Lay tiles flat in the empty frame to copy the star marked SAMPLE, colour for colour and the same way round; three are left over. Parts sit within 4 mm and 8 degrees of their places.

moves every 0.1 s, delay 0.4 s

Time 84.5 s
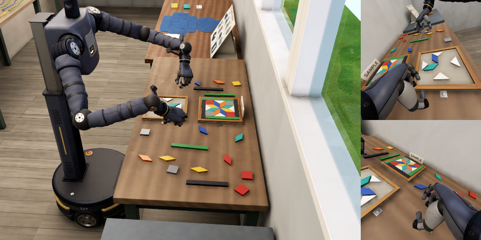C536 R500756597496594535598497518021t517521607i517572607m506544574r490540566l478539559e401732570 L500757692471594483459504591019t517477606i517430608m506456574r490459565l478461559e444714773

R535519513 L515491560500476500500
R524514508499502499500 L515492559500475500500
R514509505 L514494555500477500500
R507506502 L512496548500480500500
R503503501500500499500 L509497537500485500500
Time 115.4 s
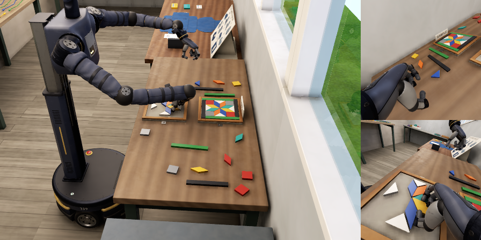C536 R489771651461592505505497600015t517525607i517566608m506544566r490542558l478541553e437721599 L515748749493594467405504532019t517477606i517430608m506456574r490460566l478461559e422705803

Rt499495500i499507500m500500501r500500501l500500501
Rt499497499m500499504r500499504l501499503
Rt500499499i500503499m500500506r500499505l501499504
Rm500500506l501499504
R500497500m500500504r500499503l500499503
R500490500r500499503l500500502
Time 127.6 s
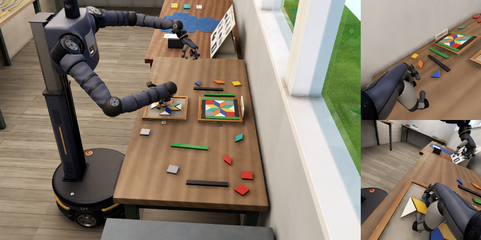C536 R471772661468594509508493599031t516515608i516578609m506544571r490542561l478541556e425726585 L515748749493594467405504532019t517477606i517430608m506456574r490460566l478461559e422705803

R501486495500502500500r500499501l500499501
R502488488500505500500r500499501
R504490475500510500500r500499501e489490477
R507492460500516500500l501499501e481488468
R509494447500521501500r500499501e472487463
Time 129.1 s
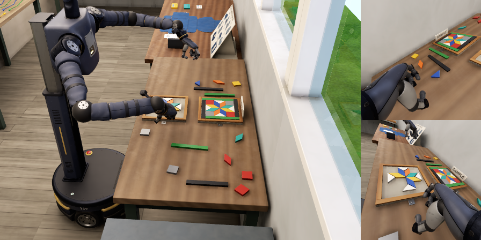C536 R481762607482594528574494567031t516515607i516579608m506544574r490540566l479539560e396712554 L515748749493594467405504532019t517477606i517430608m506456574r490460566l478461559e422705803

R510507436500526501500e491488494
R510508436499526501500e495492496
R510509436499526500500e498496498
R510509441500524500500
R509509449500521500500
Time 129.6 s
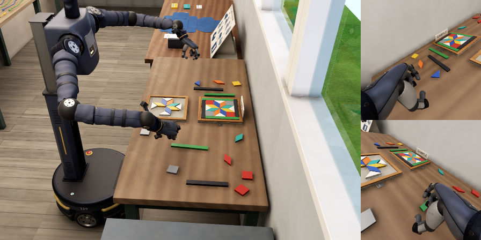C536 R486764573496594534597495526031t516515607i516579608m506544574r490540566l479539560e388706550 L515748749493594467405504532019t517477606i517430608m506456574r490460566l478461559e422704803

R507508461500517500500
R505506473499512500500
R503504484499507500500
R502503492
R501502497500501500500
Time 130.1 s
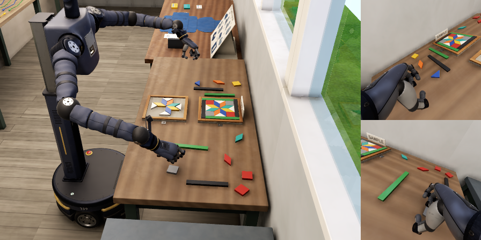C536 R492768542509594534598496483031t516515607i516579608m506544574r490540566l479539560e389707550 L515748749493594467405504532019t517477606i517430608m506456574r490460566l478461559e422704803

hold
hold
hold
hold
hold
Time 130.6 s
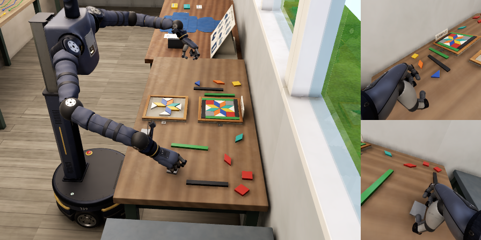C536 R493769536512594532596496474031t516515607i516579608m506544574r490540566l479539560e391708551 L515748749493594467405504532019t517477606i517430608m506456574r490460566l478461559e422704803

R500507501500501500500
R501513502
R501516502
R501514500
R500511500
R500507500
R500504500
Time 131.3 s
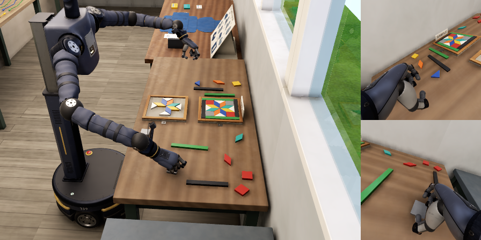C536 R493772537513594532596496473031t516515607i516579608m506544574r490540566l479539560e392710552 L515748749493594467405504532019t517477606i517430608m506456574r490460566l478461559e422704803

hold
hold
Rt501504499i501496500
Rt501505499i501495500
hold
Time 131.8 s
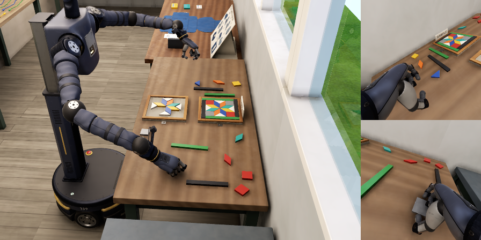C536 R493776537513594532596496473031t516515607i516579608m506544574r490540566l479539560e392711553 L515748749493594467405504532019t517477606i517430608m506456574r490460566l478461559e422704803

Rt500505500i500495500
Rt500502500i500495500
Rt499500500i500498499
Rt500503499i501497498m500500498r500500498l500500498
Rm500500497r500500497
R500501500t501505499i501495499m500500497l501500497
R500494500t500505499m500500497r500500497
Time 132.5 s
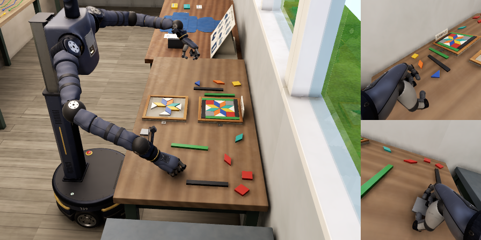C536 R493776537513594532596496473025t516519607i517573608m506544574r490540566l479539560e392711553 L515748749493594467405504532019t517477606i517430608m506456574r490460566l478461559e422704803

R500486501t500503499i500496499m500500497r500500497l501501497
R500481507500498500500i500497499m500500497
R500482516499494500500m500500497r500501498
R502487531500488500500l500501499
R502492543500483500500e502495498
R503495553500479500500e505497500
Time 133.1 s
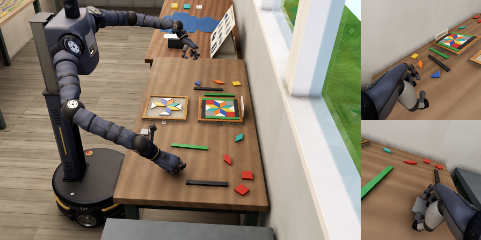C536 R493772537513594532596496473024t517519607i517573608m506544569r490540561l479540555e391709551 L515748749493594467405504532019t517477606i517430608m506456574r490460566l478461559e422704803

R502497558500477500500i501496499
R502498562501476500500t500502499
R502499562501476500500
R502499562500476500500t500503499r499501499
R502500562500476500500t500502499
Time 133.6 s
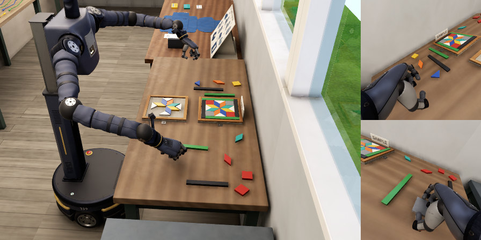C536 R494766558503594533600496501024t517520607i516574608m506544567r490541560l479541554e392708551 L515748749493594467405504532019t517477606i517430608m506456574r490460566l478461559e422705803

R503501561500476501500
R503501562500476501500e529507518
R502501562500477500500
R502502562501477500500
R502503562501476500500
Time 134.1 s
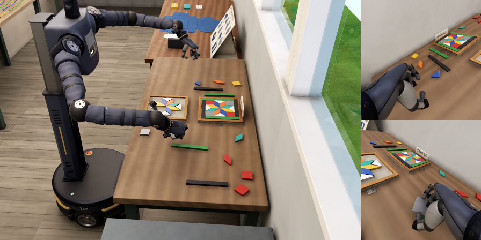C536 R494766591488594532590496544024t517520606i517574608m506544567r490542559l479541554e403714558 L515748749493594467405504532019t517477606i517430608m506456574r490460566l478461559e422705803

R502503562500476500500
R502503562500477500500
R502504562500477500500e536500541
R502505562500476500500e536497547
R501505561500477499500t499503499e534496550
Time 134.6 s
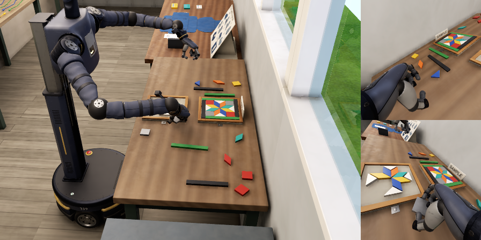C536 R495766624475594524563496578024t517520606i517574608m506544567r490542559l479541554e420719573 L515748749493594467405504532019t517477606i517430608m506456574r490460566l478461559e422705803

R501505555500479499500i500495498m500500499r500500499l500500499
R501504546500483500500t500504499m500501498r500501498l500500498
R501503533500488500500t500505499i500493498m500500497
R500503521500492500500t500506499i501493498m500501498r500501498l500501498
R500502511500496499500t500504499i501495498m500501498
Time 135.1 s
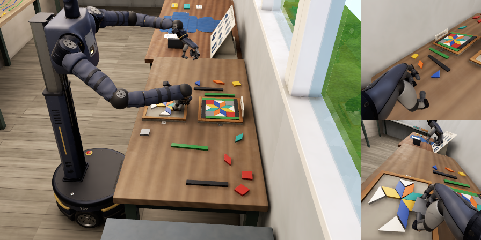C536 R496768656468594512525496597024t517520606i517574608m506544567r490542559l479541554e438719598 L515748749493594467405504532019t517477606i517430608m506456574r490460566l478461559e422705803

R500502505500498499500t500502499i501496499m500501500l501500500
Rm500500502r500499501l501499501
Rr500499502l501499502
Rm500499502
hold
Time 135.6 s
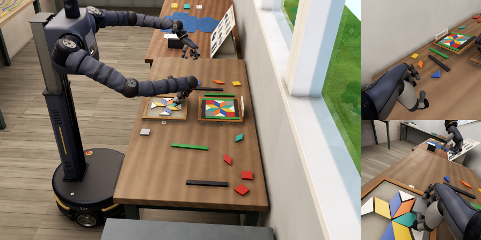C536 R496769669467594506507497600025t516520607i516573608m506545564r490543557l478542551e442717610 L515748749493594467405504532019t517477606i517430608m506456574r490460566l478461559e422705803

hold
R500503500501499502500
R500505500502499504500
R501506501501499503500
R501506500
R500504500
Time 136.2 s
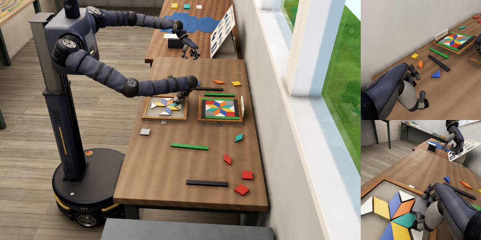C536 R496769669467594506507497600024t517520607i517573608m506544566r490542559l479541553e443717611 L515748749493594467405504532019t517477606i517430608m506456574r490460566l478461559e422705803

R499503499
R499502499
R498502498
R497502498
R497502498
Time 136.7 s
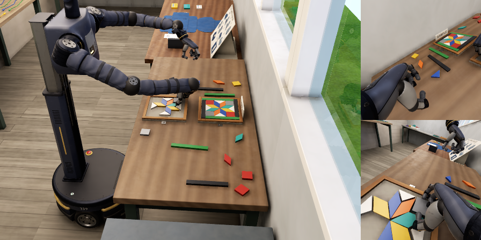C536 R496771669463593506506495600024t517520606i517573608m506544566r490542559l479541553e443717614 L515748749493594467405504532019t517477606i517430608m506456574r490460566l478461559e422705803

Rt500503499
hold
Ri500495498m500500499
Rr500500499l500500499
hold
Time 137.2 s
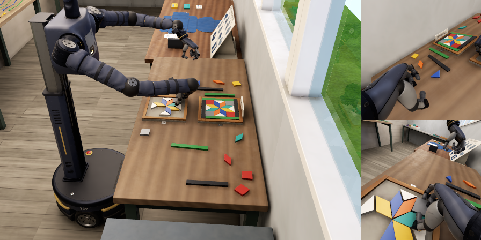C536 R494772669463593506505496600024t517520606i517574608m506544566r490542559l479541553e443718612 L515748749493594467405504532019t517477606i517430608m506456574r490460566l478461559e422705803

Rt500504500i501494498m500500499r500501498l500501499
R500502500t500503499i501495498r500501499
Rt500501500i500498500r500500501l501500500
Rt500499500i500501500m500500501r500499501l500499501
Rt499498500i500502500
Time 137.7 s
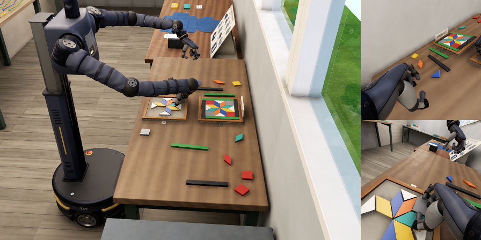C536 R494772669463593506506496600024t517520606i516574608m506544565r490542557l478541552e443718612 L515748749493594467405504532019t517477606i517430608m506456574r490460566l478461559e422705803

Rt499497501i500503500
hold
hold
hold
R500501499
R500495499t499498501
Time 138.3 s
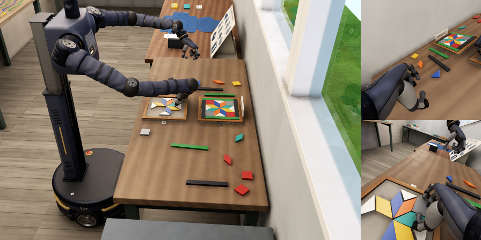C536 R494771669463593506506496600027t516519607i516577608m506544566r490542558l478540553e443718613 L515748749493594467405504532019t517477606i517430608m506456574r490460566l478461559e422705803

R500488499t499498500
R498482499501504500500t500500499m500500503r500500502l501500502
R493479497500509500500i500500499m500499505r500500503l500500503
R487474494500516500500m500500506r500500504l500500503e484501454
R481469492500522501500m500500505r500500504l500500503e478500446
R479470491501524501500t500499500r500500502e475499448
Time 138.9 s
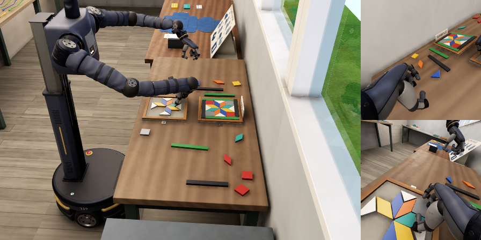C536 R494768668463593506506496600029t516517607i516577608m506544566r490542558l478540553e442717609 L515748749493594467405504532019t517477606i517430608m506456574r490460566l478461559e422705803

R480475493501522500500m500500502r500500502
R485481495501517500500r500500502l500500501
R490489498501511501500m500500501
R495495499500506501500r500499501
R498498499r500499501l501500501
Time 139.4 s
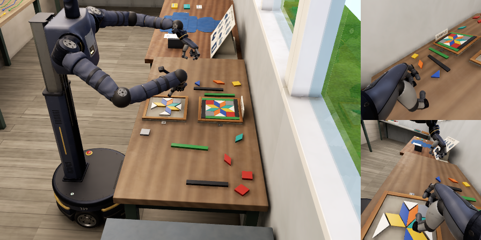C536 R486753665468593518539496592028t516517606i516577607m506544573r490541563l478540557e431718584 L515748749493594467405504532019t517477606i517430608m506456574r490460566l478461559e422705803

R499500500
Rl501499501
hold
hold
hold
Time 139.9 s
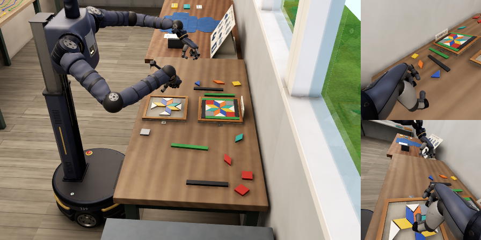C536 R483748664470593523553496585028t516517607i516577607m506544574r490540566l479540559e427717579 L515748749493594467405504532019t517477606i517430608m506456574r490460566l478461559e422705803

hold
L500501500500499500500
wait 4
B501500497
B505500489
B511500477
R501502498 B518499465
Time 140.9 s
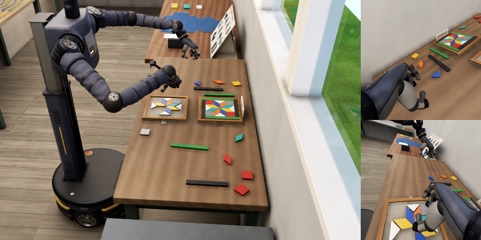C536 R483748664470593523552496585028t516517607i516577607m506544574r490540566l479539559e428717579 L515748749493594467405504531019t517477606i517430608m506456574r490460566l478461559e422705803

R502503497501501500500 L502502497 B524499454
L502502497 B528499445
L501501498500501500500 B532498437
L500501499 B535498429
R500501498 L500501498 B538497425
